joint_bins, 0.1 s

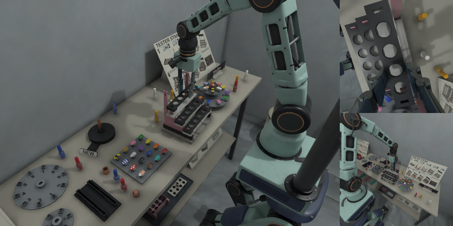R joints -11 19 -22 111 8 51 -109, 462 -59 168, 0 -1 -100, 100 7 0, 38. Torso joints 313. Base. Camera -21 687 796, 46 -60 -65, -79 -61 0

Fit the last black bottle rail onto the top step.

128 129 128 129 128 126 128 57 128 128 128 128
